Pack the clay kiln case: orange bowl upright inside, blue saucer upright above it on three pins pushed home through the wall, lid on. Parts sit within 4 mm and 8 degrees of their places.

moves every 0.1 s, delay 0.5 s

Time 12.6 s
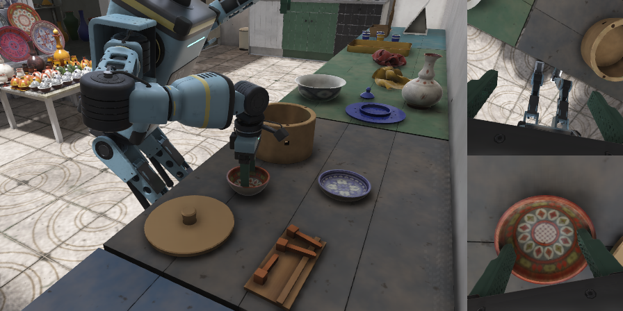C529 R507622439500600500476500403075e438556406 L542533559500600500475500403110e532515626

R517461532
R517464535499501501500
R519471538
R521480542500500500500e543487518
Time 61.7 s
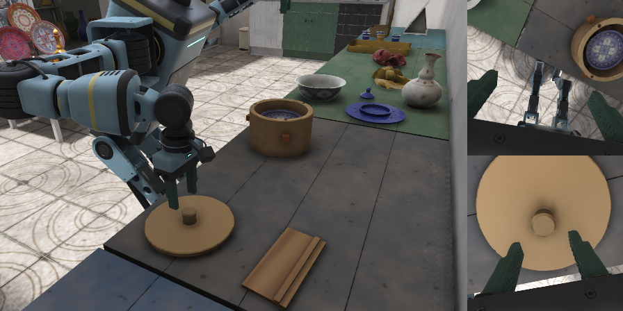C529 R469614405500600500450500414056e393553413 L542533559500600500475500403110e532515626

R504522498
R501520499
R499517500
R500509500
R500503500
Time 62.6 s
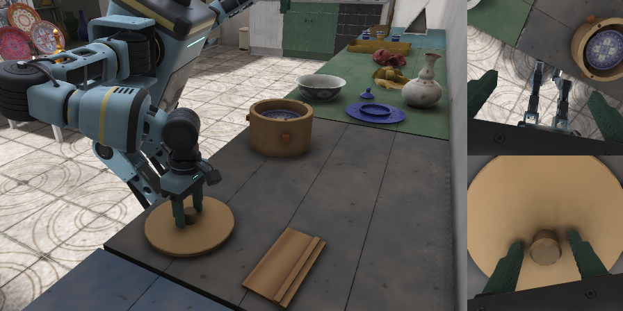C529 R472626403500600500450500414056e398553411 L542533559500600500475500403110e532515626

R500500501500500500466
hold
hold
R500488501
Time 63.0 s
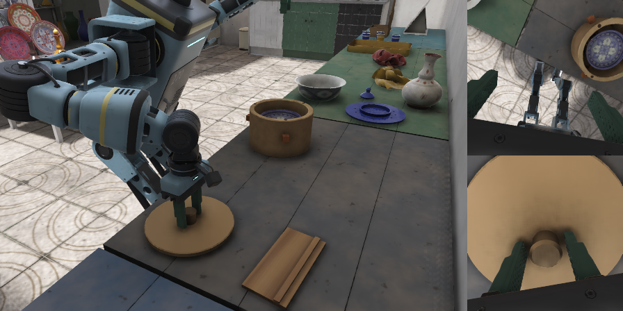C529 R472626403500600500449500414034e398553411 L542533559500600500475500403110e532515626

R501475502
R505461506e496501501
R509454514e502503499
R518460527
R525472539
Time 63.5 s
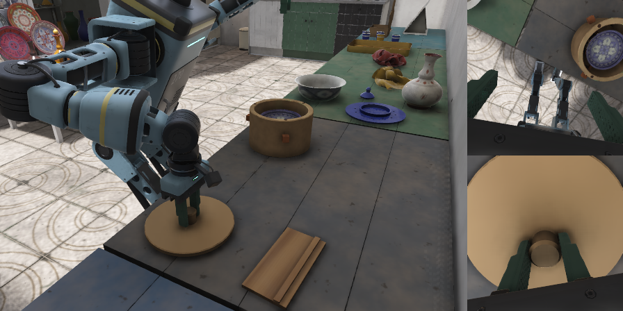C529 R472625403500600500450500414034e398553411 L542533559500600500475500403110e532515626

R528480545
R528481546
R527480546
R527480545
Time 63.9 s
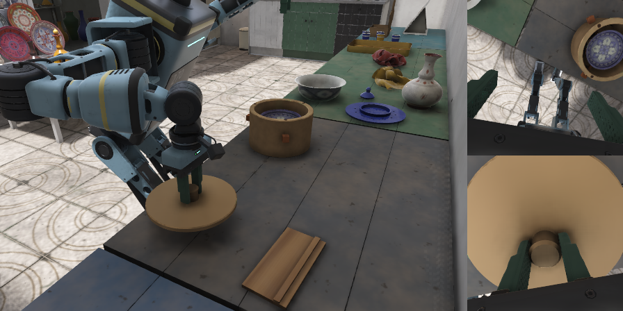C529 R476609409500600500449500414034e399553410 L542533559500600500475500403110e532514626

R527481545
R527481546e551492499
R527481545e553490503
R527481545e554488507
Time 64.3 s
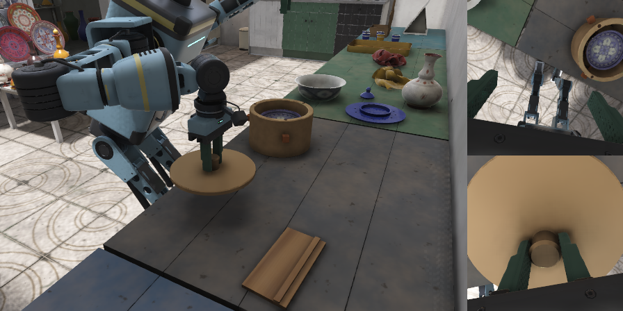C529 R488601429500600500449500414034e415552406 L542533559500600500475500403110e532515626

R528484545e553489510
R528487546e555490516
R528492547e554492520
R528495547e552492524
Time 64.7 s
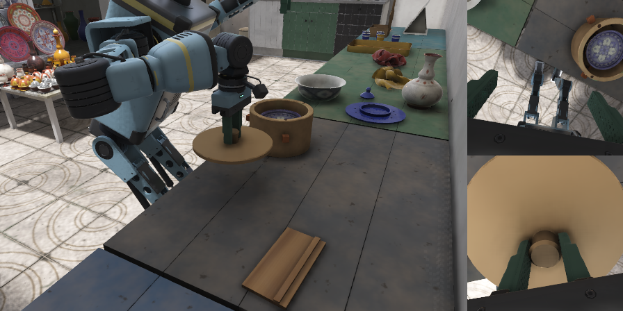C529 R500594448500600500449500414034e437549405 L542533559500600500475500403110e532514626

R528497547e549493527
R528498548e547493531
R529498548e544494533
R529497547500500499500e541494537
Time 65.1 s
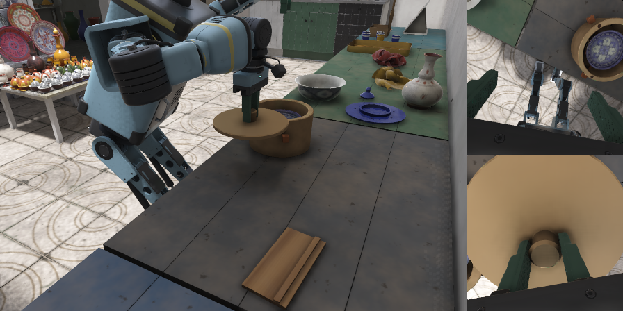C529 R512590468499600500449500414034e461545412 L542533559500600500475500403110e532515626

R526499545e537497538
R525496541e530497535
R517505529e521503526
R511508517e512503516
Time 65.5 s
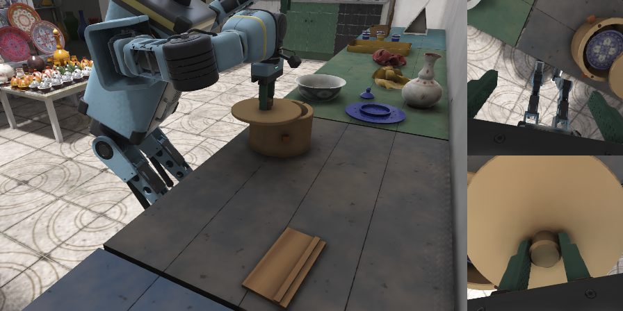C529 R525589488500600500450500414034e482542425 L542533559500600500475500403110e532514626

R504506507e505502507
Re500500500
hold
R500497499
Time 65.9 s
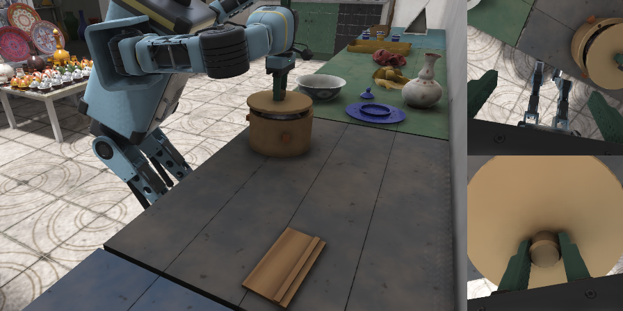C529 R535590505500600500450500414034e495542440 L542533559500600500475500403110e532515626

hold
R500502499
R499506499
R499508499
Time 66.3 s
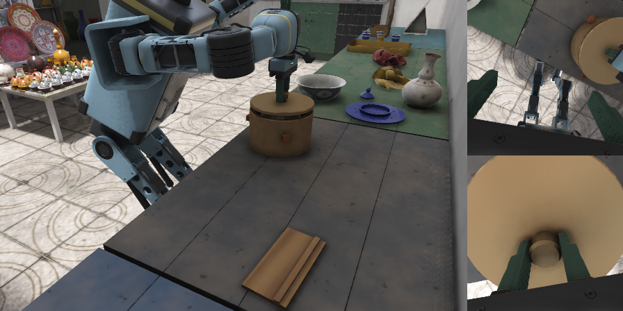C529 R536593507500600500449500414034e497543441 L542533559500600500475500403110e532514626

R500506500
hold
hold
R499502500500500500522
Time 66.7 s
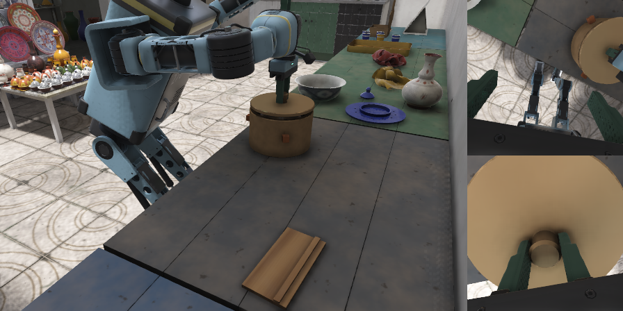C529 R536594507500600500450500414034e497544441 L542533559500600500475500403110e532514626

hold
hold
R500500500
R500498500
R500489500
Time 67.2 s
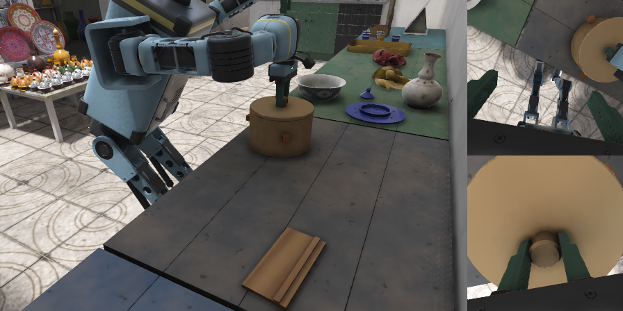C529 R536596507500600500449500414034e497545441 L542533559500600500475500403110e532514626

R499479500500500500534
R491473498
R479472494
R466474491e484484482
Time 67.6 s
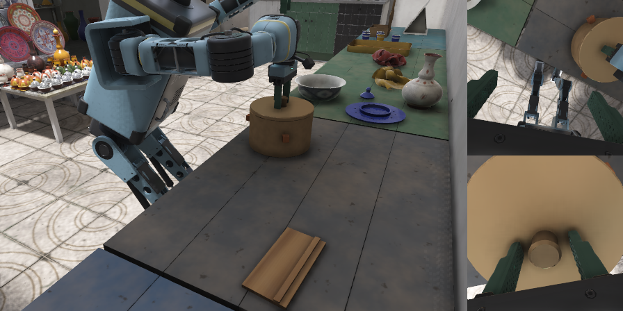C529 R536597507500600500449500414056e497545441 L542533559500600500475500403110e532515626

R457478488e479484479
R455481488
R458484489
R467486492
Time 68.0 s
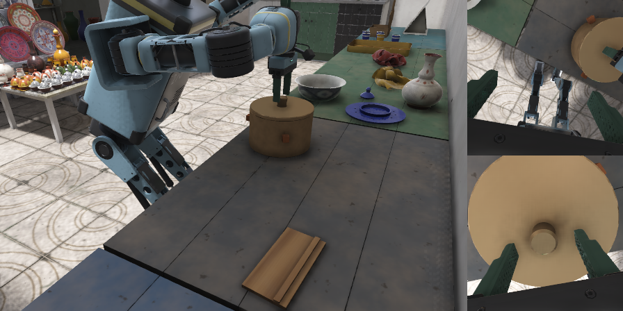C529 R533588506500600500449500414084e494540439 L542533559500600500475500403110e532515626

R476491494
R488495497
R496499499
hold
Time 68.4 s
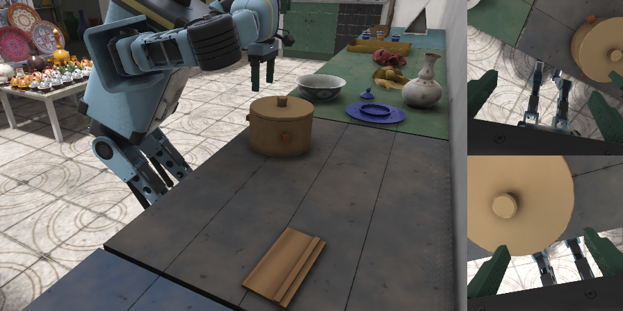C529 R516578501501600500450500414090e485535430 L542533559500600500475500403110e532515626

hold
hold
hold
hold
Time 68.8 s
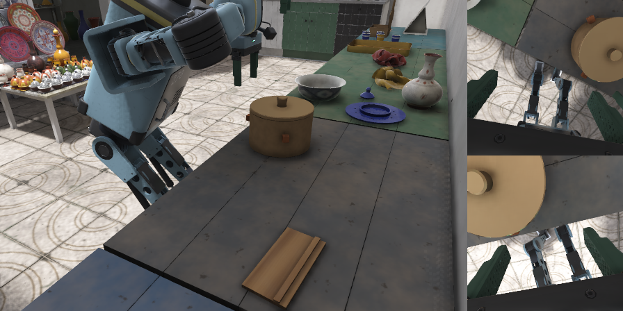C529 R507575499500600500450500414090e482533428 L542533559500600500475500403110e532515626

hold
hold
hold
hold
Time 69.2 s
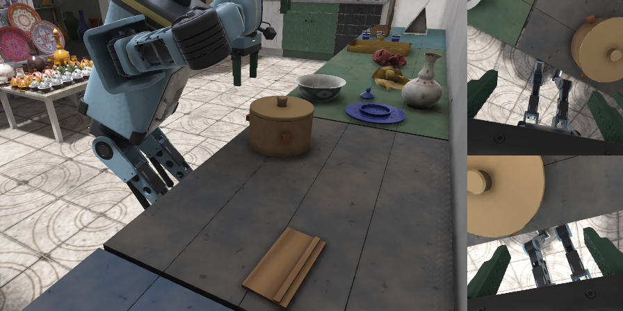C529 R507575499500600500450500414090e482533428 L542533559500600500475500403110e532515626

hold
hold
hold
hold
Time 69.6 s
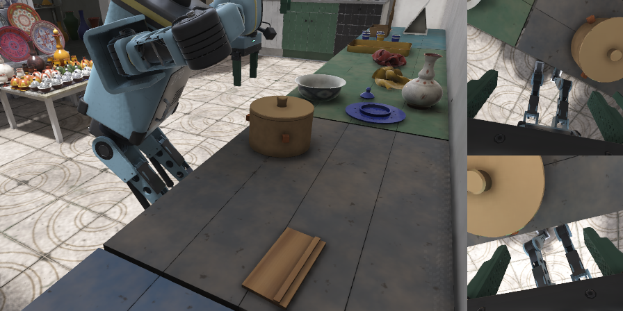C529 R507575499500600500450500414090e482533428 L542533559500600500475500403110e532515626

done
